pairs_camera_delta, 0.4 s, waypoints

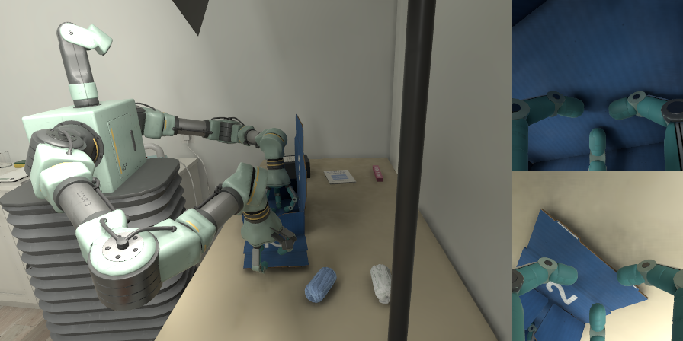R 33 214 792, 20 79 58, -96 26 -2, 45, tips 0 -31 132, 26 15 132, -27 15 132. L 81 139 1094, 10 98 15, -1 -15 99, 30, tips 0 22 131, 21 -12 133, -21 -12 133. Base. Camera 1273, -9 -94 -32

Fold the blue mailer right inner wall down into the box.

R: position x=+1 y=+14 z=+4 rotation rx=-0.7 ry=+0.0 rz=+0.5 grip=+1 thumb thumb_x=+0 thumb_y=+0 thumb_z=+0 index index_x=+1 index_y=+0 index_z=+0 middle middle_x=+0 middle_y=+1 middle_z=+0 | L: position x=-3 y=+21 z=+9 rotation rx=-2.1 ry=-0.1 rz=+0.6 grip=+13 thumb thumb_x=+0 thumb_y=+19 thumb_z=+10 index index_x=+0 index_y=+0 index_z=+0 middle middle_x=+0 middle_y=+0 middle_z=+0 | base forward=+0 left=-1 turn_left=+0.0
